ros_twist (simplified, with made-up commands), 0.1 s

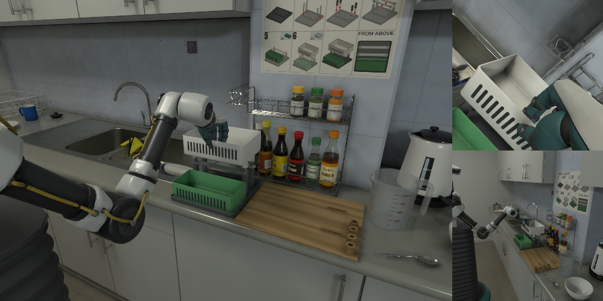R 627 -222 1047, 30 4 -95, 92 26 30, 0, tips 16 41 123, 21 54 126, 7 51 124, -12 48 121, -28 50 109. Base. Camera -109 -661 1376, 82 43 -38, 46 -89 -1

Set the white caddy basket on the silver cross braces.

twist: {linear: {x: -0.004, y: -0.001, z: -0.024}, angular: {x: 0.00, y: 0.03, z: 0.00}}
gripper: {position: 0.000}
thumb: {thumb_x: 0.000, thumb_y: 0.000, thumb_z: 0.000}
index: {index_x: 0.000, index_y: 0.000, index_z: 0.000}
middle: {middle_x: 0.000, middle_y: 0.000, middle_z: 0.000}
ring: {ring_x: 0.000, ring_y: 0.000, ring_z: 0.000}
little: {little_x: 0.000, little_y: 0.000, little_z: 0.000}
cmd_vel: {linear: {x: 0.000, y: 0.000}, angular: {z: 0.00}}
